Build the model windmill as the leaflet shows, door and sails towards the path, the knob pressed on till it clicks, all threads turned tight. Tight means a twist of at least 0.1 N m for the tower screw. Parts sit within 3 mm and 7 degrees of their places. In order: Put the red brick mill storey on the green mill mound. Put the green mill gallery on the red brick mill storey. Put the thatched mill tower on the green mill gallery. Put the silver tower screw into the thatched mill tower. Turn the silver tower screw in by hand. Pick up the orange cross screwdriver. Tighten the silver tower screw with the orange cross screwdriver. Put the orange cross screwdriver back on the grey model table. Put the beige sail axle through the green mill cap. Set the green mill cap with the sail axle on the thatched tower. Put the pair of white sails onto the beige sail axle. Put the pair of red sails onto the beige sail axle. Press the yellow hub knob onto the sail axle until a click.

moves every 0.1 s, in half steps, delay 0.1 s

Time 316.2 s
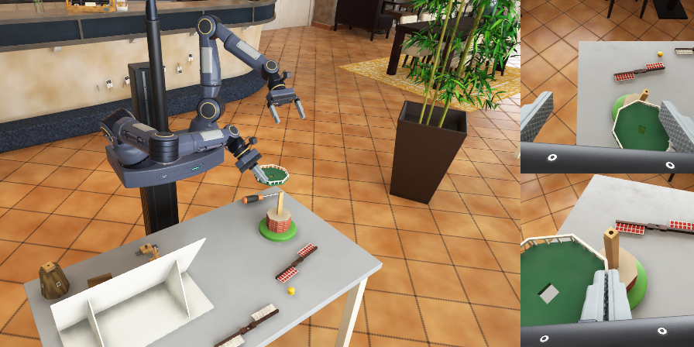C531 R518700567566565462451499413002e429648531 L539649601538564433413500450110e451577667

hold
hold
hold
hold
hold
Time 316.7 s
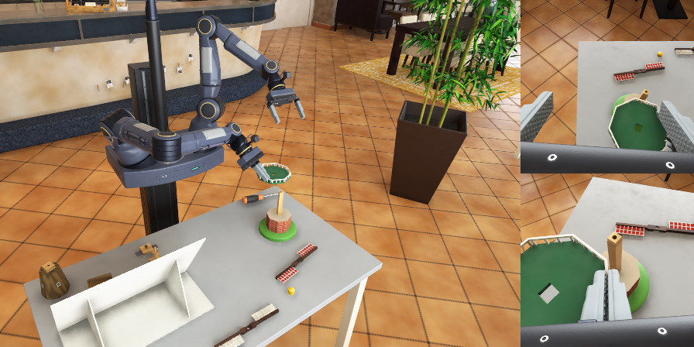C531 R519699568566565461450499414002e430648532 L539649601538564433413500450110e451577667

R496498499
hold
hold
hold
R503496483
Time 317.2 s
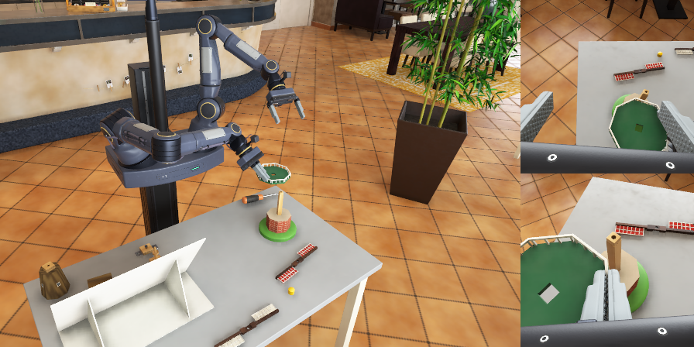C531 R518699568566565461450499414002e430648531 L539649601538564433413500450110e451577667

R509496462
R515498436501498499500
R517498422
R520496413
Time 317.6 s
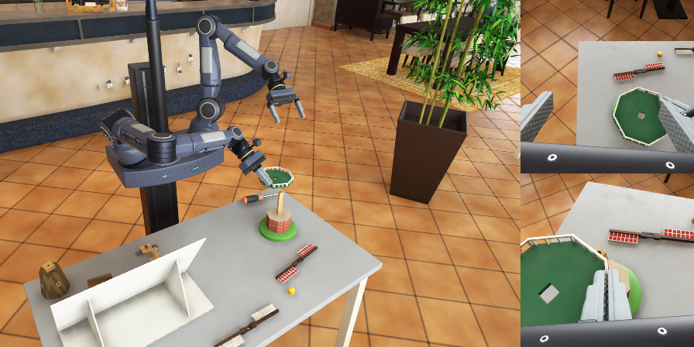C531 R521699558566565462450500413002e427648528 L539649601538564433413500450110e451577667

R520496419499498499500
R513502440
R507506465
R501506484
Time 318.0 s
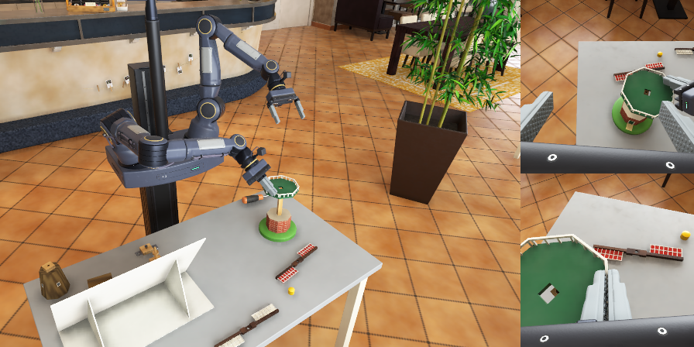C531 R525700542567564462451500413002e421649523 L539649601538564433413500450110e451577667

R499506496
R497508500
R499508501
hold
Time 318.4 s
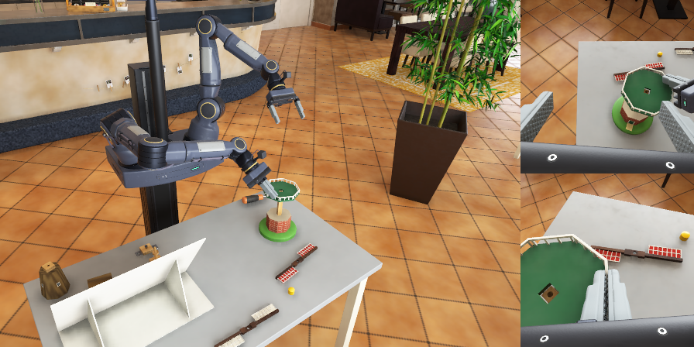C531 R526702541567564462451499413002e421650523 L539649601538564433413500450110e451577667

R497500503
hold
hold
R497502500e497508497
R497504500e497510497
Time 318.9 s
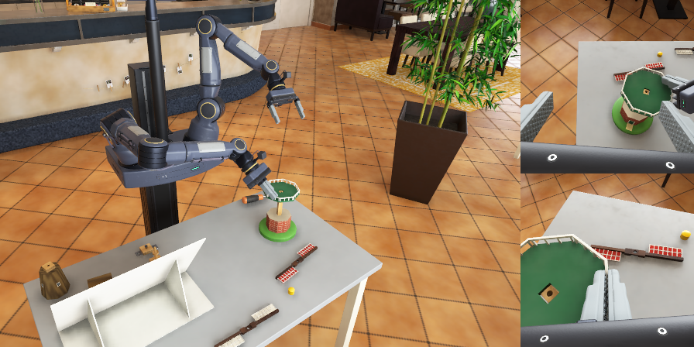C531 R526702541567564462451500413002e421651523 L539649601538564433413500450110e451577667

R497506500e500510500 Le500498492
R497506500
R497504500
hold
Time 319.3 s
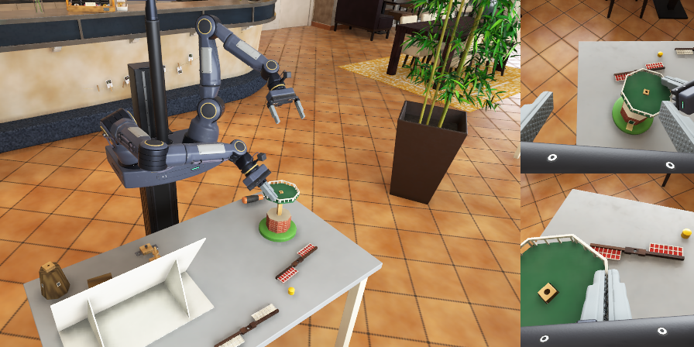C531 R526704541567564462451500413002e421652523 L539649601538564434413500450110e451577666

hold
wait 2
R497512500
R497530500
R497550500
